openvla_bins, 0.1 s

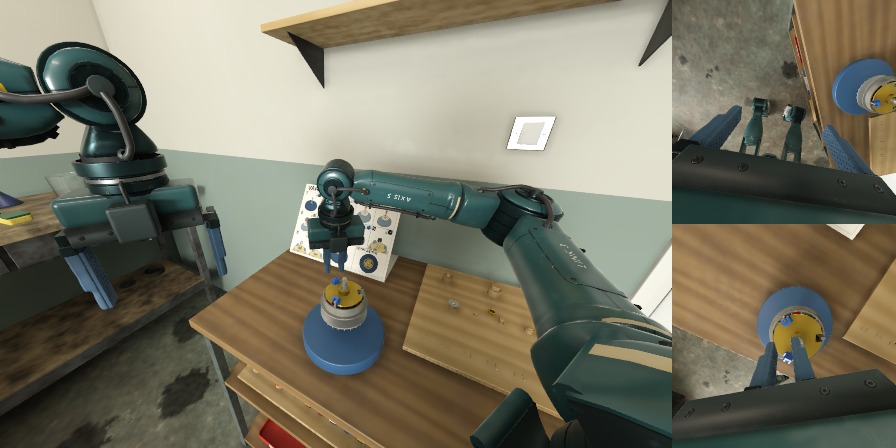R -4 96 512, -2 83 55, 98 -8 16, 20. L -214 70 287, 0 91 42, 87 -21 45, 110. Base. Head -30 25. Camera 517, 0 -91 -42

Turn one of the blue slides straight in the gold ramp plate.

128 134 121 139 156 138 47 128 128 128 128 128 128 255 128 128 128 128 128
